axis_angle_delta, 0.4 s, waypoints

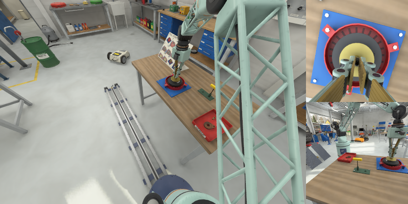R 814 506 113, -1 -1 -100, -33 -95 1, 8. Base. Camera 43 252 696, 52 34 -78, 55 -83 0

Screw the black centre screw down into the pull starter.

position: 0.0 0.0 0.1; rotation: 0.00 0.00 -1.00 39.3; gripper: 0.0
base: 0.0 0.0 0.0
